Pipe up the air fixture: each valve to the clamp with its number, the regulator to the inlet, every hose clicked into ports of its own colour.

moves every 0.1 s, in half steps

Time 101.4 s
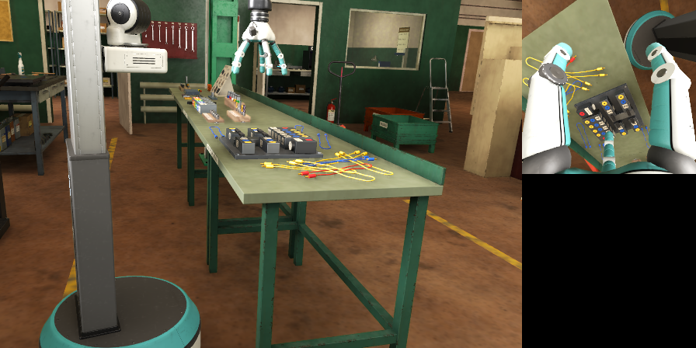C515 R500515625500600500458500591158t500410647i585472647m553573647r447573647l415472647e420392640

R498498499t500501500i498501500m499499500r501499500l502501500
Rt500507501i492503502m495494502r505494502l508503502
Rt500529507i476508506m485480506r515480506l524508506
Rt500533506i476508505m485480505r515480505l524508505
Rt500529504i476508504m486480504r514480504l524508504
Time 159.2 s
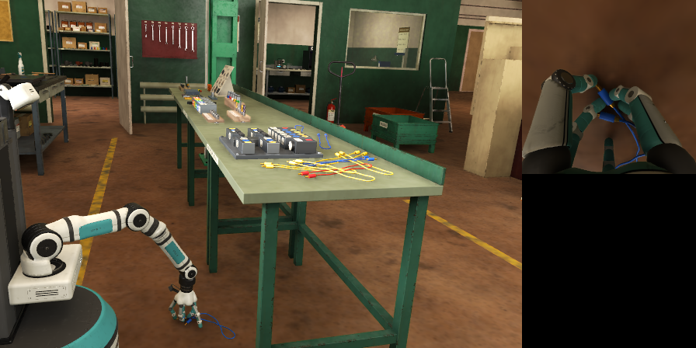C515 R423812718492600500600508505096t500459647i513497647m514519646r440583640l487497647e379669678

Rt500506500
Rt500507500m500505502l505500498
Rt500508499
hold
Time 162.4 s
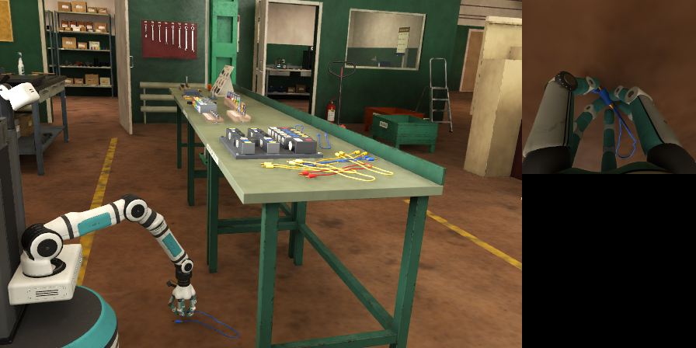C515 R423804717500600499600500504043t500463646i513497646m514520646r484522648l488496647e377659678

hold
hold
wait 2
Rt500511503m495493500r505493500
Rt500511504
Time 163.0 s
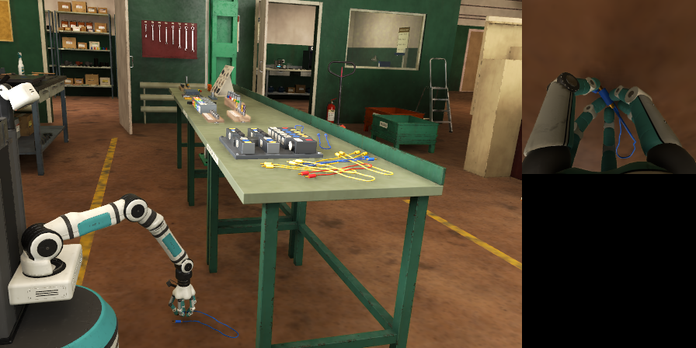C515 R423804717500600499600500504035t500467648i513497646m512517647r487518647l488496647e377659678

Rt500511503m495493500r505493500
Rt500512502m495493500r505493500
Rt500512501m495493500r505493500
Rt500513500m495493499r505493499
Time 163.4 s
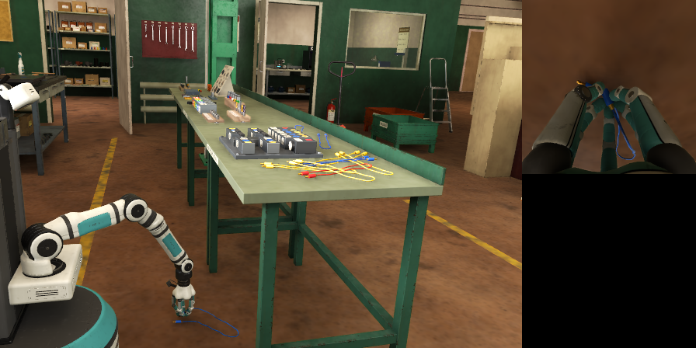C515 R423804717500600499600500504018t500478653i513497646m508511648r492512648l488497647e377659678

Rt500522494m495493499r505492499
Rt500512492m496494498r504494498
Rt500503495m495492496r506491495
Rt500496498m493489493r507489493
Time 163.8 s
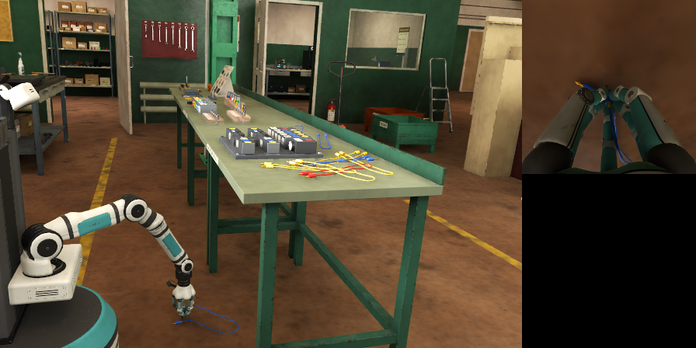C515 R423804717500600499600500504009t500484649i512496646m507509649r493509649l488495647e377659678

Rt500502495m492486491r507489493
Rt500510491m491487491r507490493l504503498
Rt500517488i495504497m491489491r507492493
hold
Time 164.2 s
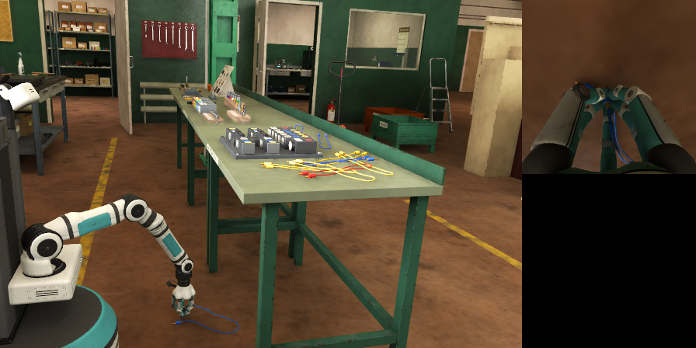C515 R423804717500600499600500504007t500485646i512496646m506507648r493507648l487495647e377659678

Rt500508501m498500499r503499498
Rt500512500i495502498m498498498r504498497l505502498
Rt500514499m497496497r506496496
R500478500t500517495i495500497m496492494r508492493
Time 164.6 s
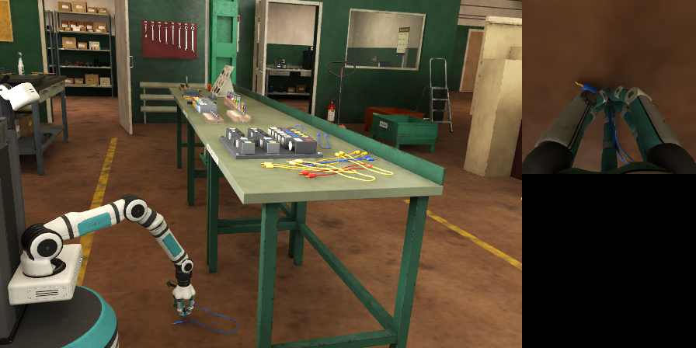C515 R423804717500600499600500504009t500489650i512498646m506511649r494511648l488497647e377659678

R500452500t500517492m494488492r509488491
R498422500t500517489m492484490r510483489l505500498
R492402501t500510491m492482489r509482489
R483390506500498500500t500501494i495500498m493482490r507482490
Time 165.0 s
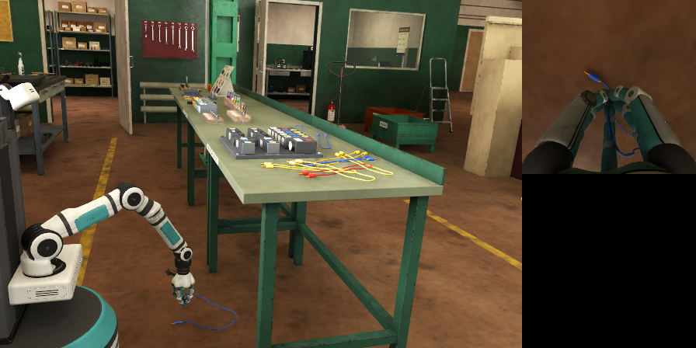C515 R422786718501600500600499505007t500487649i512496646m507509647r494509648l488496647e375646676

R477390509500494502500
R468394515500484502500
R460398518500472500500t500510497m497501500r502501500
R452402519500464500500t500517495m495504501r503503500
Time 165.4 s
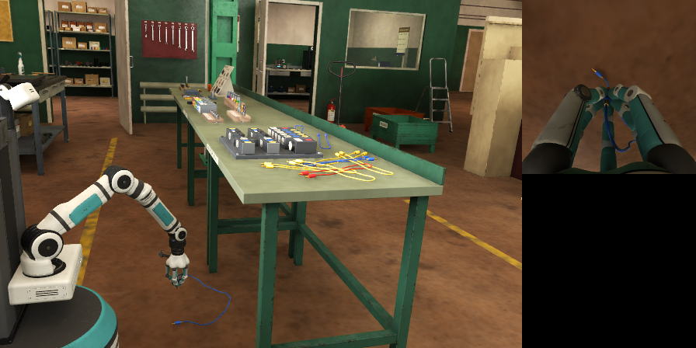C515 R415763721501600500598499520007t500484649i513495647m506507647r494507647l487495648e366628673

R443404522500458500500t500521493m494505500r504504500
R439408523500454502500t500524489i495500497m492501498r506501498
R439410525500450502500t500524487i496499498m492494496r508494496l505499498
R437412525498448500500t500520486i496500498m492486492r510487492l505499498
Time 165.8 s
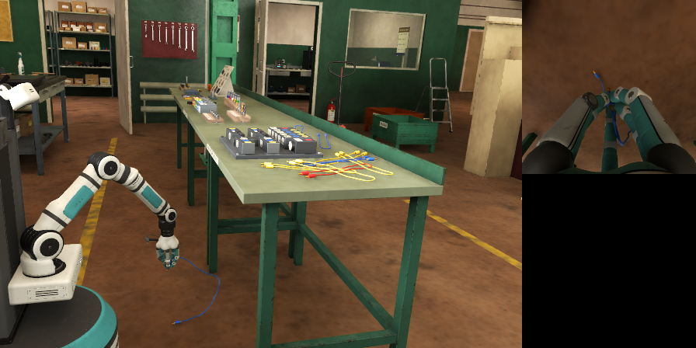C515 R401744726501600500584500554011t500494647i511498645m505516650r493516650l488498647e354614669

R437412525498446500500
R437412525500444502500
R437410525500444502500
R437412525500446500500
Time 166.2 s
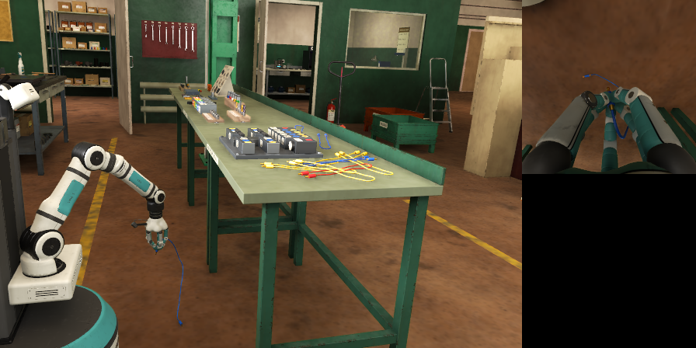C515 R387724732501600500555500584010t500493647i511499645m506515650r493515650l489498647e342604664

R437412525500448500500
R437412525500452502500
R437410527500456502500
R437412525500460502500
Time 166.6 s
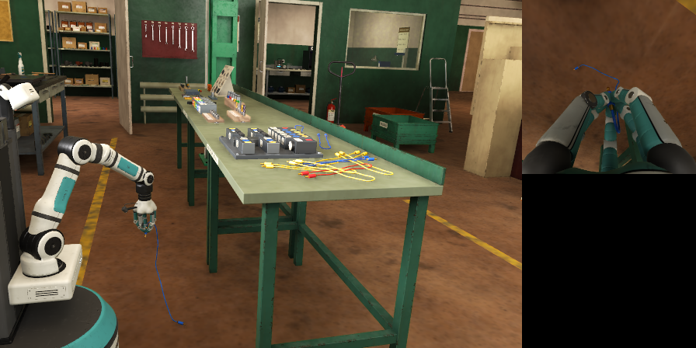C515 R373705738501600500522500598010t500493647i511499645m506515650r493515650l489498647e332597658

R439416523500464500500
R452432519500474500500
R466452512500486500500
R481474506500492502500
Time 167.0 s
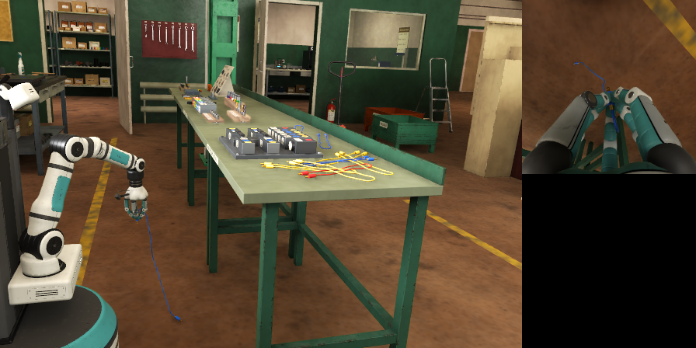C515 R364693742501600500505500600010t500493647i511499645m506515650r493515650l489498647e326594654

hold
hold
hold
hold
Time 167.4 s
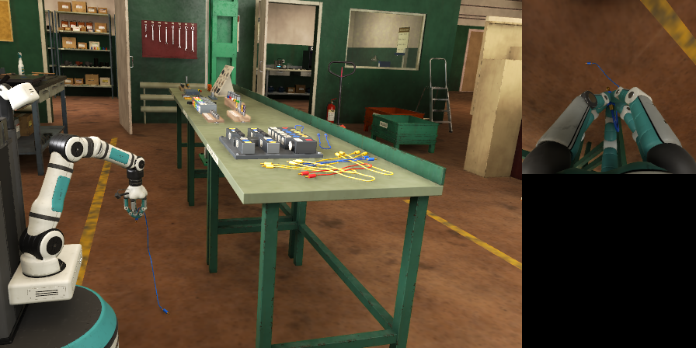C515 R364692742500600500504500600010t500493647i511499645m506515650r493515650l489498647e326594654

hold
hold
R500496500
R500490500
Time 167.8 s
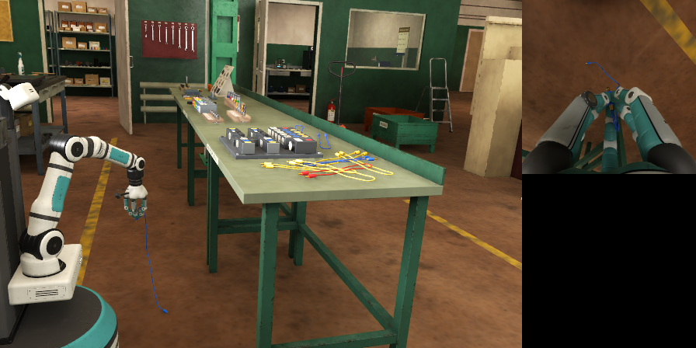C515 R364692742500600500504500600010t500493647i511499645m506515650r493515650l489498647e326594654

R498484498e500486500
R498478498e500476500
R500472500e500472502
R500468500e500468502
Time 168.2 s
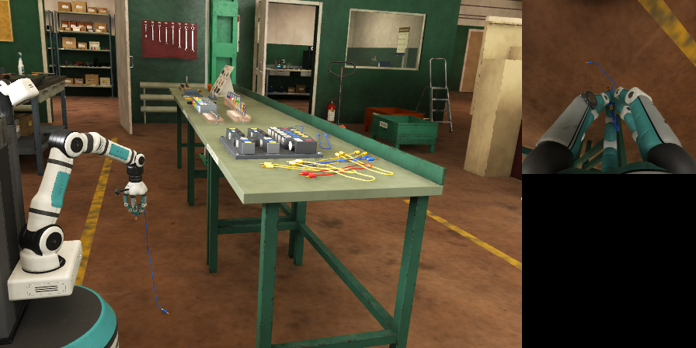C515 R364687742500600500504500600010t500493647i511499645m506515650r493515650l489498647e326590654

R500460498e500462500
R500454498e500460500
R500450498e498458498
R498446498e498458498
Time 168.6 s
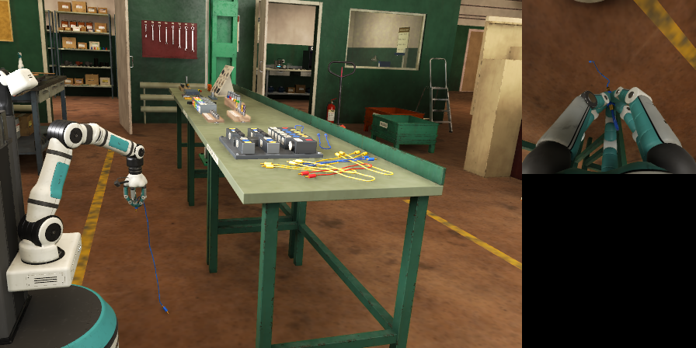C515 R364677742500600500504500600010t500493647i511499645m506515650r493515650l489498647e326581654

R498452500e498460500
R500460500e500462502
R500462498e500462502
R500460498e500460500
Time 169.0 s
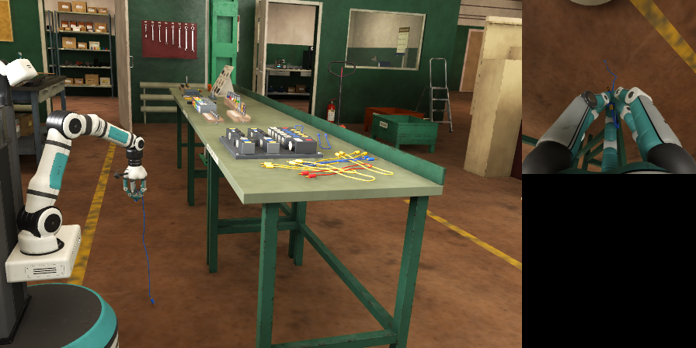C515 R364668742500600500504500600010t500493647i511499645m506515650r493515650l489498647e326572653

R500458500e500460502
R500456500e500460502
R498458498e500460500
R498460498e500460500
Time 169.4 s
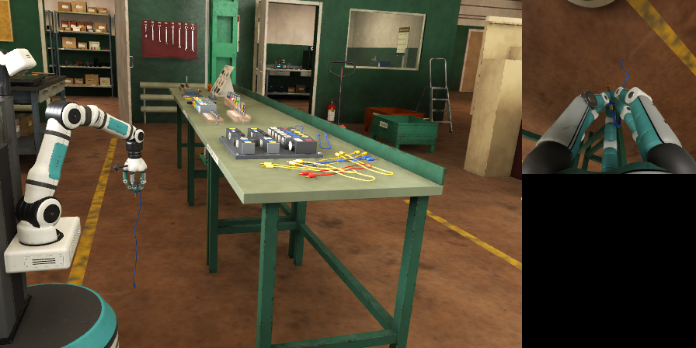C515 R364660742500600500504500600010t500493647i511499645m506515650r493515650l489498647e326563653

R498458498e500460500
R500458498e500460502
R500458498e500460502
R500456500e500460502
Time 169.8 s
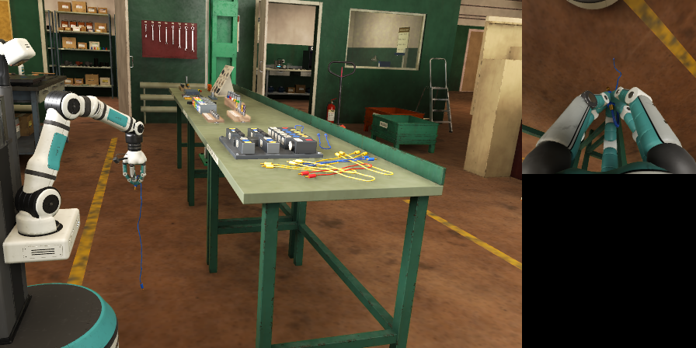C515 R364650742500600500504500600010t500493647i511499645m506515650r493515650l489498647e326555653

R498456500e500460500
R498458498e500460500
R500458498e500460500
R500458498e500460502
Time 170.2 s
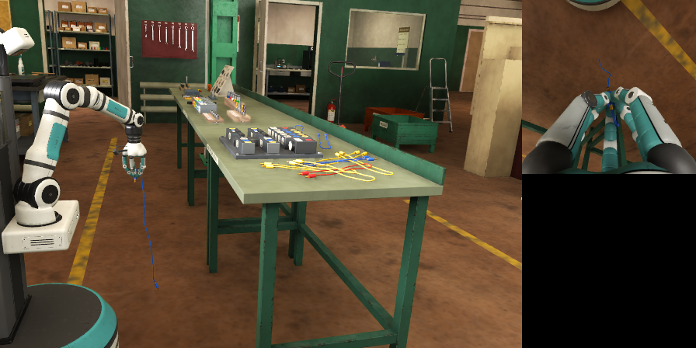C515 R364641742500600500504500600010t500493647i511499645m506515650r493515650l489498647e325546653

R500460498e500460502
R500456498e500460502
R498456498e500460500
R498458498e500460502
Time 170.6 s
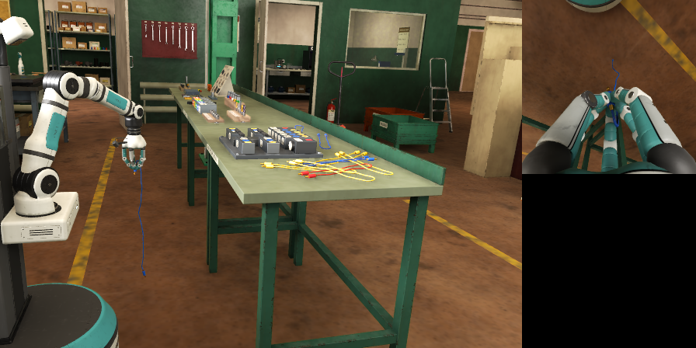C515 R364632742500600500504500600010t500493647i511499645m506515650r493515650l489498647e325537653

R498460500e500460502
R500458500e500460502
R500458498e500460502
R500456498e500460500
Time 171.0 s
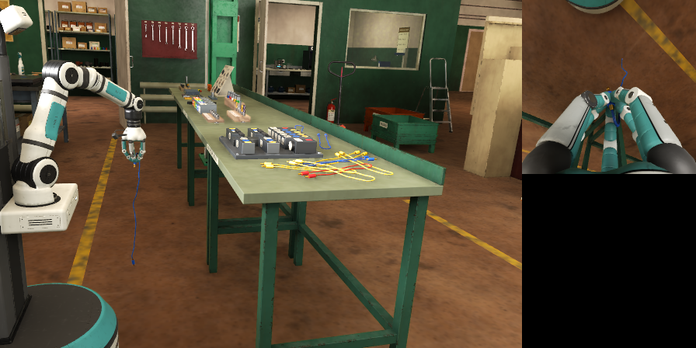C515 R364623742500600500504500600010t500493647i511499645m506515650r493515650l489498647e326528654

R498456498e500460500
R498458498e500460502
R500456498e500460502
R500458498e500460502
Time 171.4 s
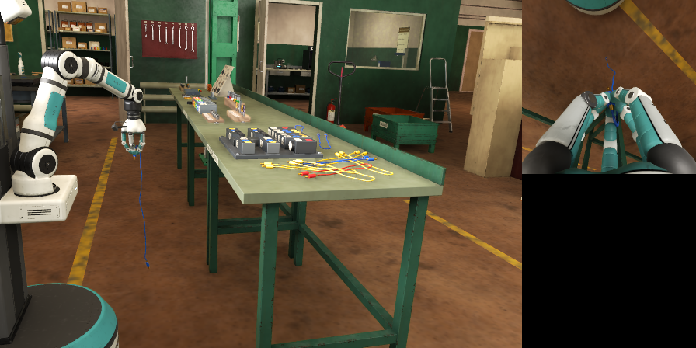C515 R364615742500600500504500600010t500493647i511499645m506515650r493515650l489498647e326519653

R500460498e500460502
R498458498e500460502
R498456498e500460500
R498456498e500460502
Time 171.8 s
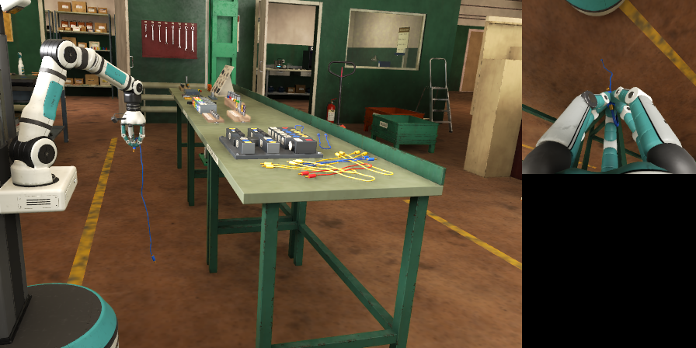C515 R364605742500600500504500600010t500493647i511499645m506515650r493515650l489498647e325510653

R500458498e500460502
R500458498e500460502
R500460498e500460502
R498462498e500460502
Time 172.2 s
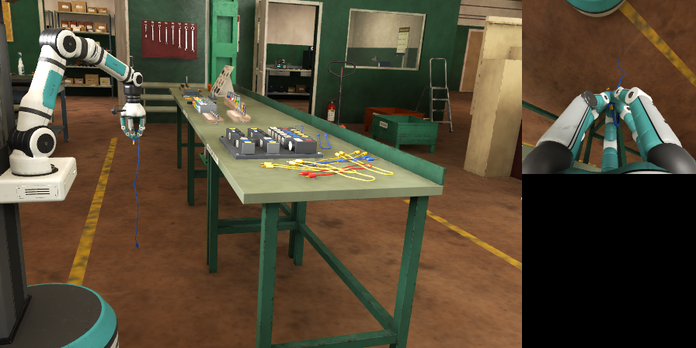C515 R364597742500600500504500600010t500493647i511499645m506515650r493515650l489498647e326501654

R498468498e502462504
R498476498e502472504
R500484498e500484502
R500488498e500492500
